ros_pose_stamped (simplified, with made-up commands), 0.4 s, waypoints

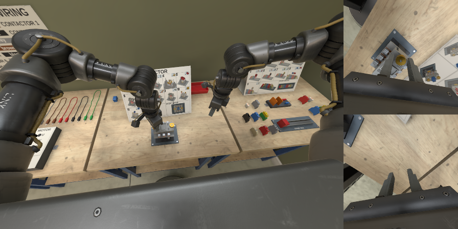R 461 -269 152, -1 0 -100, 81 -59 0, 34. L 425 45 120, 0 0 -100, 87 50 0, 34. Base. Head -7 55. Camera 122 -9 645, 57 -7 -82, -12 -99 0
right_pose: {position: {x: 0.4605, y: -0.2692, z: 0.1524}, orientation: {x: -0.891, y: -0.454, z: 0.002, w: 0.001}}
right_gripper: {position: 0.0337}
left_pose: {position: {x: 0.4247, y: 0.0453, z: 0.1202}, orientation: {x: 0.502, y: 0.865, z: 0.001, w: 0.001}}
left_gripper: {position: 0.0344}
base: {forward: 0.0000, left: 0.0000, turn_left: 0.000}
head: {pan: -0.121, tilt: 0.959}

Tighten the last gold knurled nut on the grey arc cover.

right_pose: {position: {x: 0.4606, y: -0.2693, z: 0.1524}, orientation: {x: -0.891, y: -0.454, z: 0.002, w: 0.001}}
left_pose: {position: {x: 0.4248, y: 0.0453, z: 0.1199}, orientation: {x: 0.503, y: 0.864, z: 0.001, w: 0.001}}
left_gripper: {position: 0.0144}
head: {pan: -0.120, tilt: 0.958}
